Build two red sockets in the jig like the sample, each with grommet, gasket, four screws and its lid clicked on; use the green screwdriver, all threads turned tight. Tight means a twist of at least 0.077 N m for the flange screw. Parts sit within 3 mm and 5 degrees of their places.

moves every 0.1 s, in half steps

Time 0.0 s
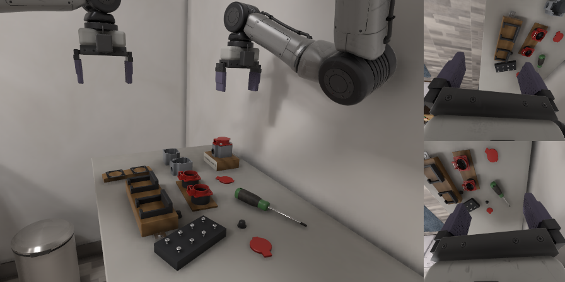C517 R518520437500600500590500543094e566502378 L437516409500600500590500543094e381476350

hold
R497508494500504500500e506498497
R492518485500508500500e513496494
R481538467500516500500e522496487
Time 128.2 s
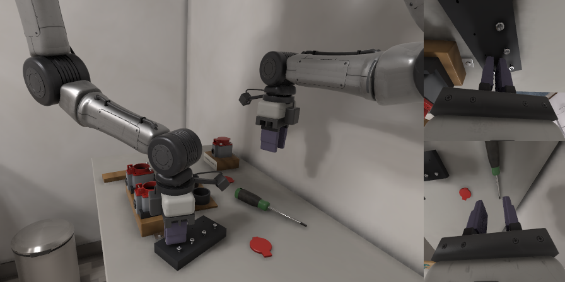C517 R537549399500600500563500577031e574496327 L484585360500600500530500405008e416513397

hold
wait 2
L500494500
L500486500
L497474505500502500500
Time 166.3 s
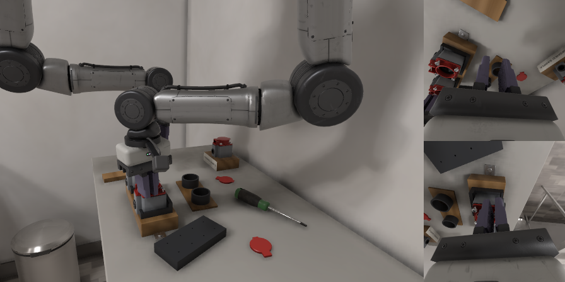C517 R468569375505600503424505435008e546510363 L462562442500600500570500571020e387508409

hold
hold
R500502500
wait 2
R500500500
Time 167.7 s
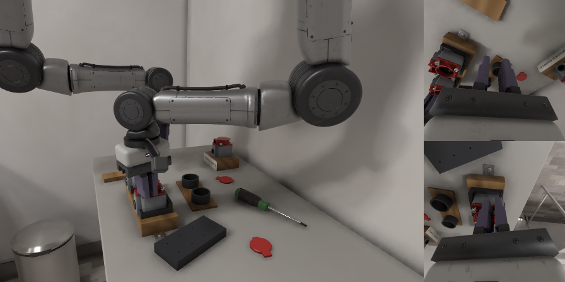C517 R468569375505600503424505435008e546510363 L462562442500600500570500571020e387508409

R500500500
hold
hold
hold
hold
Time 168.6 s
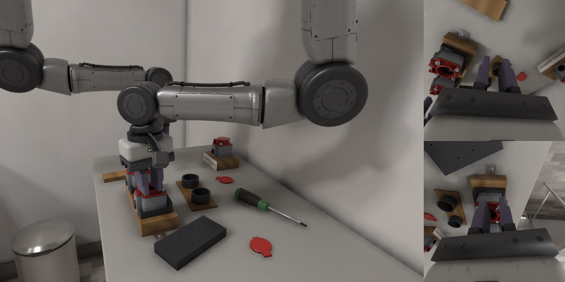C517 R469566375504600503421505440020e548509362 L462562442500600500570500571020e387508409

R549484517502560502500 L500500500
R562492525502578502500
R571502530503590504500
R574508531503594504500
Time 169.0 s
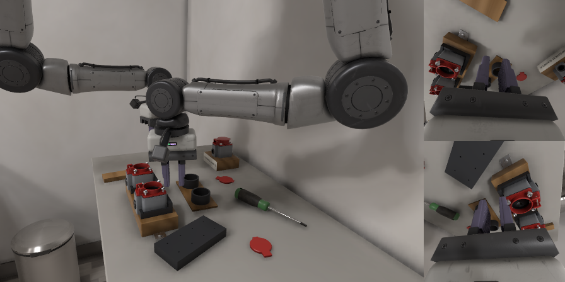C517 R483565381503600502400503496020e556508352 L462562442500600500570500571020e387508409

R574514531503596504500e529490435
R574518531502596502500
R575522531502598502500
R574524533502598502500 L500500500
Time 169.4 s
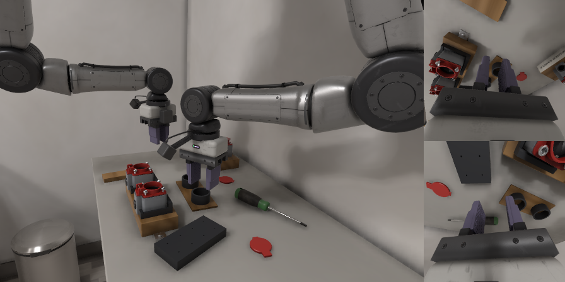C517 R499568388502600501422501562044e561506340 L462562442500600500570500571020e387508409

R574524533502596502500
R574524533502596502500
R574522533502596502500
R574524533502596502500e483502468
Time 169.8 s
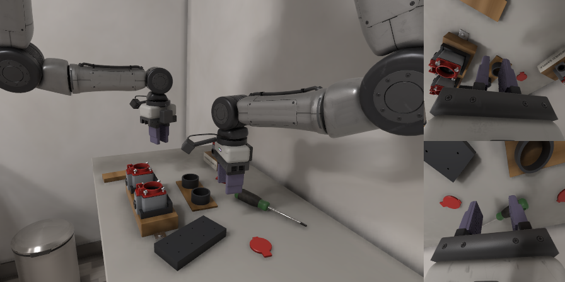C517 R514573395502600501480500598049e562505333 L462562442500600500570500571020e387508409

R574524533500596502500e476506475
R572524532500596502500
R567522530500588500500
R558520526500576500500
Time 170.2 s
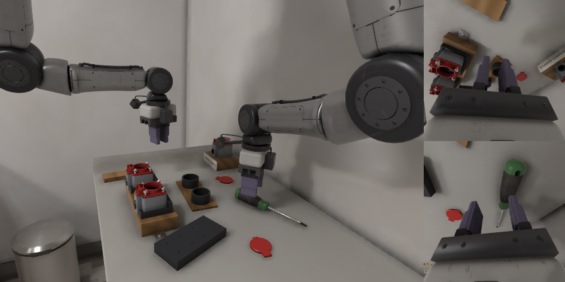C517 R528578401500600500539500592049e556506329 L462562442500600500570500571020e387508409

R543516518500556500500
R528510512500536500500
R513506506500518500500
hold
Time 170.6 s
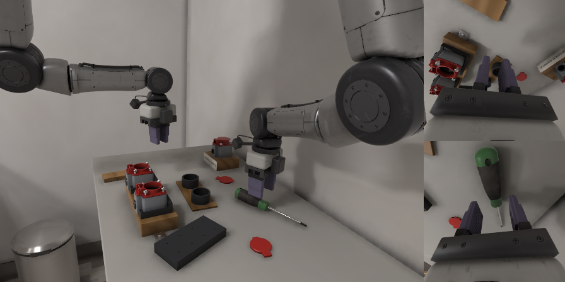C517 R534580404500600500565500576049e554507329 L462562442500600500570500571020e387508409

hold
hold
hold
R500508500
R500520502
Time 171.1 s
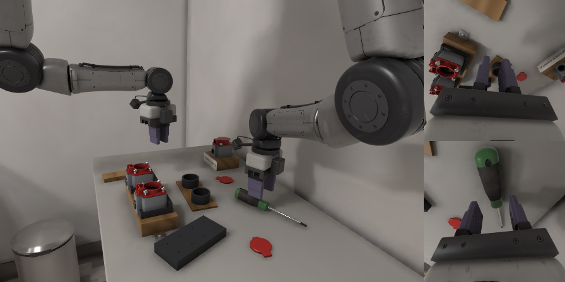C517 R534582403500600500565500576049e553507329 L462562442500600500570500571020e387508409

R500536502
R500546502
R500542500502500500500
R500530500
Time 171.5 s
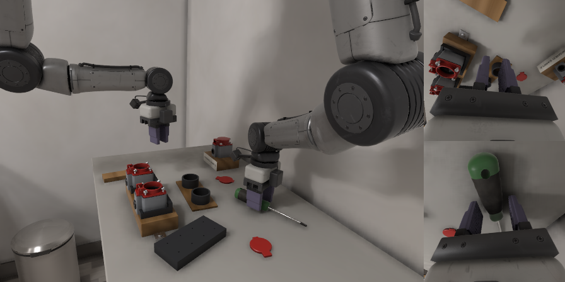C517 R534590404500600500565500576049e551509332 L461562442500600500570500571020e387508409

R500516498
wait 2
R500500500500500500460
R500500500500500500460
R500500500500500500460
hold
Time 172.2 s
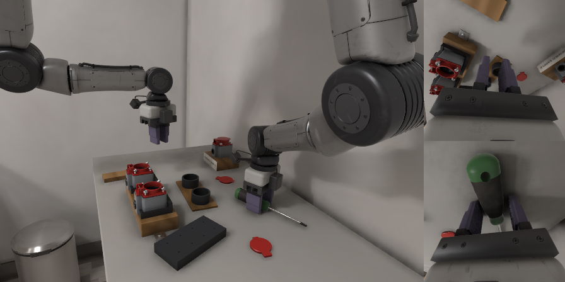C517 R534591404500600500565500576049e551509332 L462562442500600500570500571020e387508409

hold
R500500500500500500460
hold
hold
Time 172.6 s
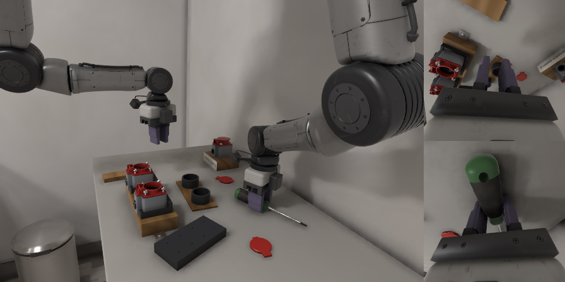C517 R534591404500600500565500576031e551509332 L462562442500600500570500571020e387508409

hold
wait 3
R500494500 L510490499497510496500
R500484502 L522476497493522491529
R497466507505500505500 L542454494487540484500
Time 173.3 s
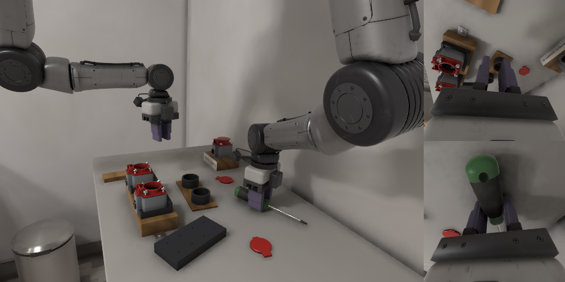C517 R534589404500600501565499576031e551509332 L464558441504600496577499564020e387507411

R492448511510502511500 L557438491484558476500
R485424519517502518500 L571424487485572466500
R476408528524502525500 L577416486486578460500
R469396535529504530500e515486465 L579410486489578455500
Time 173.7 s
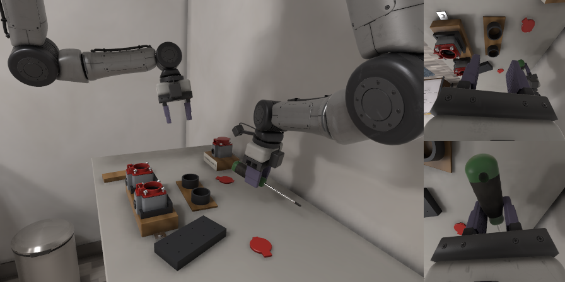C517 R531575407488599512566499575031e555506326 L477544439520596482596485524049e391505420

R468390539531504534500e512486470 L581408486493578451500
R466386540532504536500e512486474 L581408486496576446500
R468388539532504536500e513488480 L579410488500572443500
R471396535529502532500e510492484 L573416489504564445500
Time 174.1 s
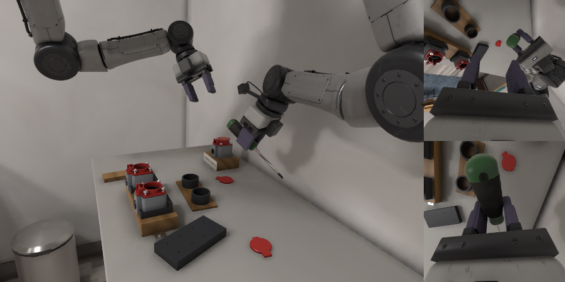C517 R524552415466588534569499573031e558503320 L494525436539584462582450474049e399501431

R474410530527502528500 L563426488504554449500
R481434521519502521500 L547444491504538461500
R488458514512502514500 L530464496504524473500
R493480507 L514484498
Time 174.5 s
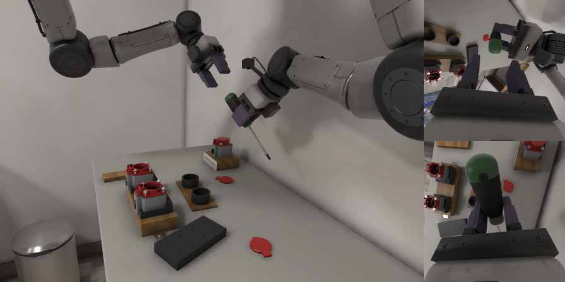C517 R520537420453575547570499572031e559502319 L505512434549572451552431450049e406500435

L504496499501504496500
R500500500500500502500
hold
hold
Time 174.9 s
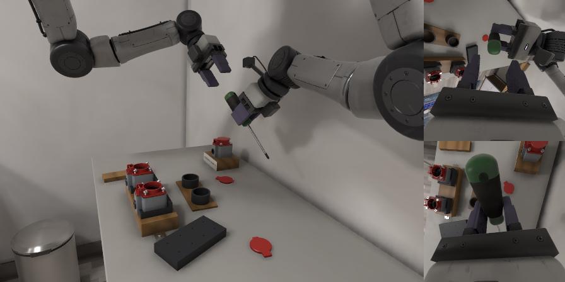C517 R519536421452574547570500572031e559502319 L505512434550572451551430449049e406500435

L507512493
L518524483500498500500
L528538471
L533546467
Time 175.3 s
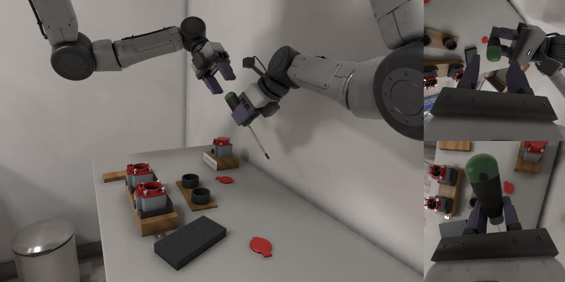C517 R519536420452574547570500572031e559502319 L508517431550572452551430450049e408501433

L532546469502500500500
L528540473
L525536476
L523534476
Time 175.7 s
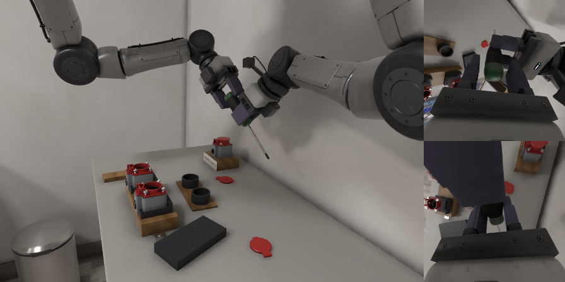C517 R519536421452574547570500572031e559502319 L515527424550572452551431449049e413504428

L519528481
L514520486
L507510493
L502504498
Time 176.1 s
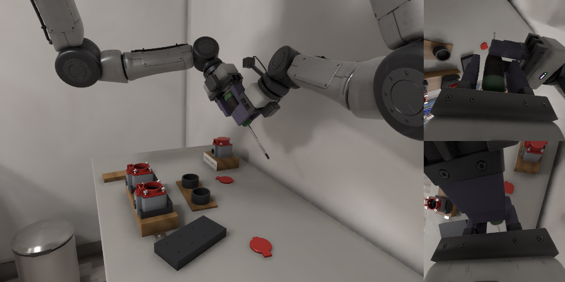C517 R519536420452574547570500572031e559502319 L518530422550572452551431449049e415505425

hold
L500500500500500500460
L500500500500500500460
L500500500500500500460
hold
L500500500500500500460
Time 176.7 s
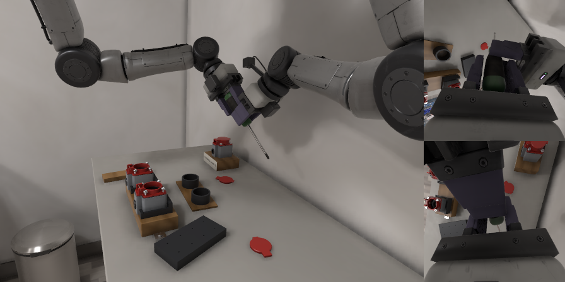C517 R519536421452574547570500572031e559502319 L518530422550572452551431449038e415505425

L500500500500500500462
hold
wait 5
R500500500500500498519
hold
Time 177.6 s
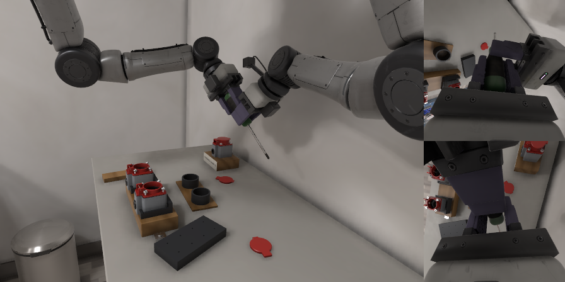C517 R520536420452574547570500572031e559502319 L518530422550572452551431449029e415505425

hold
R498500500500500500500
hold
hold
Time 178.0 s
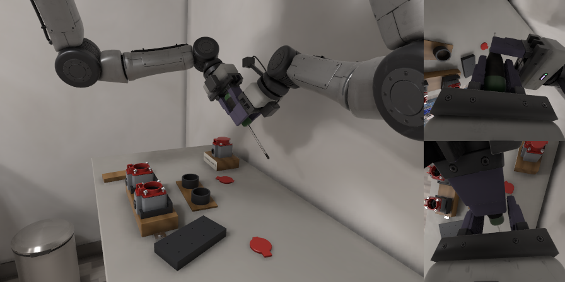C517 R519536420452574547570500572048e559502319 L518530422550572452551431449029e415505425

hold
hold
R506494497
R513482490
